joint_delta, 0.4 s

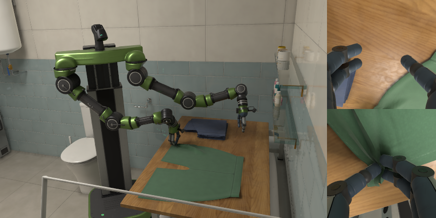R joints -67 41 62 35 -82 121, 282 409 20, 0 1 -100, 61 -79 -1, 0, tips 0 -9 144, 12 6 146, -12 6 146. L joints 67 57 51 40 -99 106, 411 824 127, 0 0 -100, 96 -29 0, 55, tips 0 37 146, 12 -35 147, -12 -35 147. Torso joints 517. Base. Camera 1908 -28 909, -91 21 -35, 24 97 -5

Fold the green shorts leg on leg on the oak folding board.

R517504524519471505500t500525484i500478488m500479489 L469481530490523547501t500500500i500500500m500500500 B500500500
